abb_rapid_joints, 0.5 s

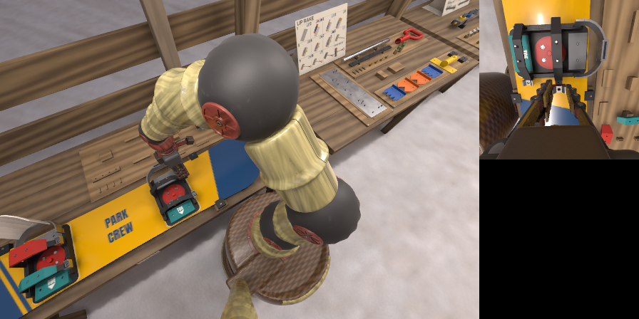R joints -20 -5 37 108 -1 41 -65, 440 149 150, 0 -1 -100, 100 -8 0, 29. Torso joints 220. Base. Camera 27 155 865, 38 -28 -88, -59 -81 0
MoveAbsJ [-20.1,-5.5,36.9,107.8,-0.6,40.6,-65.0], vmax, fine, tool0;
g_MoveTo 29.0;
Set_torso [219.7];
Set_base [0.0,0.0,0.0];

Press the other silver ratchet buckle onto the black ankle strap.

MoveAbsJ [-20.1,-5.0,37.8,108.0,-0.5,38.8,-65.1], vmax, fine, tool0;
g_MoveTo 0.0;
